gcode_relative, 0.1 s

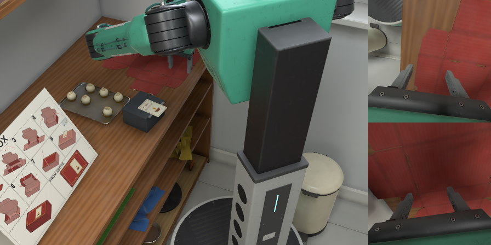R 736 42 882, 14 15 -98, -73 69 0, 75. L 547 51 862, 0 2 -100, 69 73 2, 72. Base. Camera -883 567 1999, 68 -25 -69, -35 -94 -1

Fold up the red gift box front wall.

T1 G91 G1 X-0.4 Y-0.7 Z-1.0
